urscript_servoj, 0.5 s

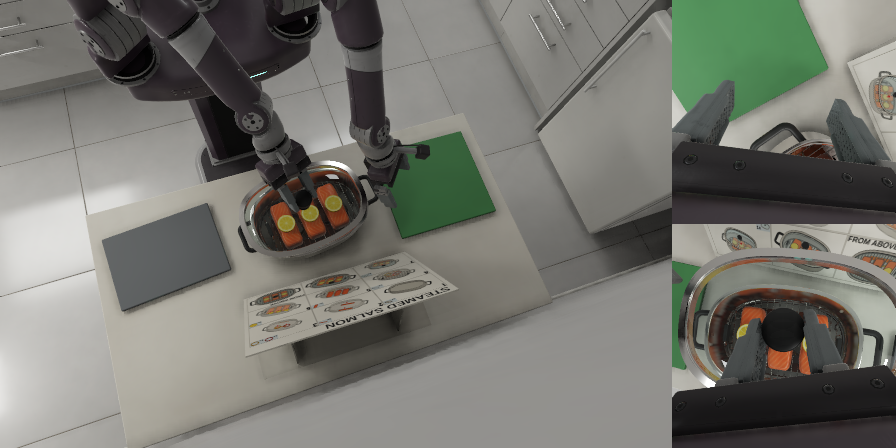R joints -36 -3 65 76 136 -11 56, 472 69 210, 53 22 -82, 36 -93 -2, 39. L joints 6 24 33 98 112 -19 108, 484 300 139, 26 33 -90, 77 -64 -1, 94. Torso joints 803. Base. Camera 818 -42 1128, -28 16 -95, 35 94 6
servoj([-0.6204, -0.0493, 1.1282, 1.3201, 2.3761, -0.1906, 0.9758]) # right
rq_move(149) # right
servoj([0.0998, 0.4114, 0.5697, 1.7088, 1.9601, -0.3375, 1.8808]) # left
rq_move(1) # left
set_torso([0.803])
set_base([0.000, 0.000, 0.0000])

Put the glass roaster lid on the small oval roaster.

servoj([-0.6915, -0.0390, 1.4646, 1.0121, 2.1832, -0.1938, 1.2231]) # right
rq_move(176) # right
servoj([0.0993, 0.4111, 0.5708, 1.7083, 1.9591, -0.3377, 1.8822]) # left
rq_move(0) # left
set_base([0.000, 0.000, 0.0001])
